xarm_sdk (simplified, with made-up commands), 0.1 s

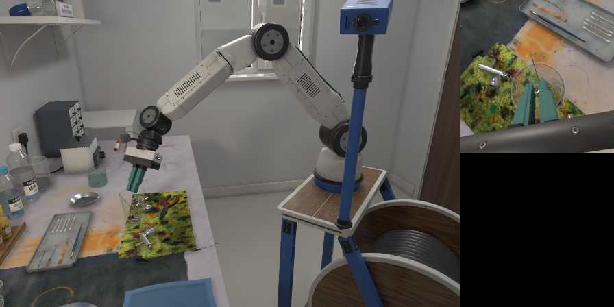R 688 550 111, -6 59 -80, 99 10 0, 8. Camera -86 1142 572, 53 -77 -36, -83 -56 -1
arm.set_servo_cartesian([688.4, 549.8, 110.7, -179.8, -36.7, 95.7])
arm.set_gripper_position(62)

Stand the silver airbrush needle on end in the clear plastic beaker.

arm.set_servo_cartesian([690.1, 537.6, 149.2, -179.8, -36.7, 95.7])
arm.set_gripper_position(70)
